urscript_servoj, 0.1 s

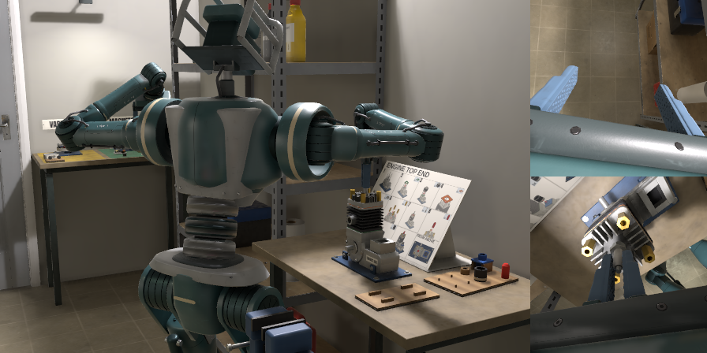R joints 85 37 -77 93 -94 100 112, 494 -171 254, 0 0 -100, -84 -54 0, 11. L joints 122 101 -86 126 -115 105 58, 339 530 422, 46 49 -74, 72 -69 0, 95. Torso joints 416. Base. Camera -1178 -864 612, 83 52 -18, 53 -85 -1
servoj([1.4784, 0.6496, -1.3471, 1.6208, -1.6386, 1.7437, 1.9566]) # right
rq_move(229) # right
servoj([2.1254, 1.7592, -1.4931, 2.1957, -1.9991, 1.8354, 1.0203]) # left
rq_move(35) # left
set_torso([0.416])
set_base([0.000, 0.000, 0.0000])

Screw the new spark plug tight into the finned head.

servoj([1.4676, 0.6478, -1.3322, 1.6233, -1.6532, 1.7494, 2.4727]) # right
rq_move(238) # right
set_base([0.000, 0.000, -0.0003])
